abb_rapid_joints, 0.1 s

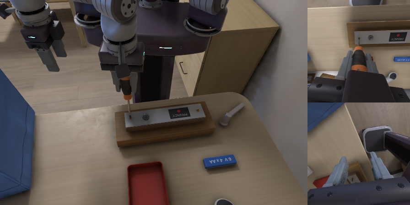R joints 12 -8 20 134 0 35 -104, 277 -238 247, -1 0 -100, -100 -3 1, 52. L joints -37 6 32 98 0 44 -141, 345 -26 236, 0 0 -100, -4 100 0, 30. Torso joints 845. Base. Camera 694 69 621, -62 -4 -79, -9 100 2
T_ROB_R: MoveAbsJ [12.5,-8.4,19.7,134.1,-0.1,35.1,-104.3], vmax, fine, tool0;
T_ROB_R: g_MoveTo 52.1;
T_ROB_L: MoveAbsJ [-37.0,5.8,32.4,97.5,0.0,44.2,-140.6], vmax, fine, tool0;
T_ROB_L: g_MoveTo 30.0;
Set_torso [844.8];
Set_base [0.0,0.0,0.0];

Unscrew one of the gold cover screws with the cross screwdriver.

T_ROB_L: MoveAbsJ [-37.1,5.9,32.4,97.5,0.0,44.0,-140.5], vmax, fine, tool0;
T_ROB_L: g_MoveTo 20.7;
Set_base [0.1,-0.1,0.0];
